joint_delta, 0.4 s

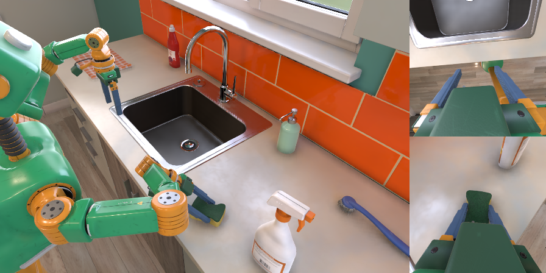R joints 94 38 -109 122 -131 102 -40, 416 -220 26, 51 -48 -72, -78 -61 -14, 47. L joints 132 49 -103 91 118 -108 43, 345 218 191, -1 0 -100, 0 -100 0, 80. Torso joints 800. Camera 109 -619 744, 45 61 -65, 80 -60 -1

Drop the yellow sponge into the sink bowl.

R488391521303522450427499 L498497499495498500498500
